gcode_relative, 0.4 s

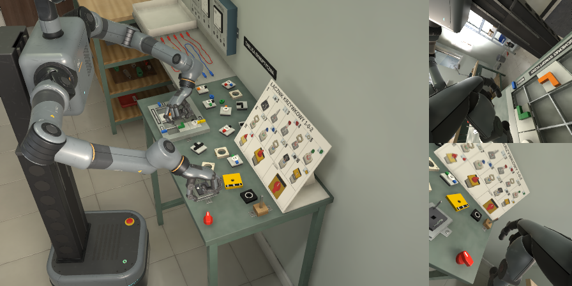R 541 -403 142, 17 -31 -93, 97 22 10, 39, tips 17 8 116, 27 84 117, 6 44 75, -13 40 67. L 446 69 69, 20 -36 -91, 77 63 -8, 33, tips 17 -12 111, 27 -81 113, 6 -44 75, -13 -40 66. Camera 539 -1415 1292, 2 74 -67, 100 -4 -1

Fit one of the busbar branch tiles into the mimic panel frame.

T1 G91 G1 X0.1 Y0.2 Z0.0 A0.0 B0.0 C0.0 S38.7
T2 G91 G1 X51.4 Y-76.5 Z-9.3 A1.1 B0.0 C6.9 S33.7
